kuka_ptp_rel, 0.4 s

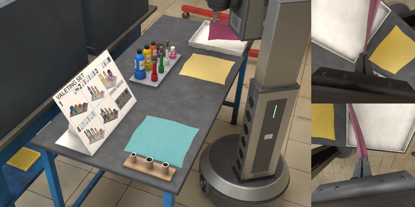R joints 104 7 -110 123 -68 1 130, 390 -69 197, 2 -1 -100, 96 -27 2, 3. L joints 105 16 -113 117 -67 3 83, 446 122 197, 2 0 -100, -96 28 -2, 2. Torso joints 803. Base. Camera -1463 888 1110, 78 -17 -60, -21 -98 0

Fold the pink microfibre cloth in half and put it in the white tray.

R: PTP_REL {A1 0.16, A2 1.29, A3 -1.77, A4 -5.54, A5 -1.54, A6 -1.74, A7 -2.39}
R: GRIP(5.1)
L: PTP_REL {A1 -1.17, A2 -1.98, A3 -0.39, A4 -11.12, A5 1.80, A6 -0.92, A7 -12.39}
L: GRIP(1.0)
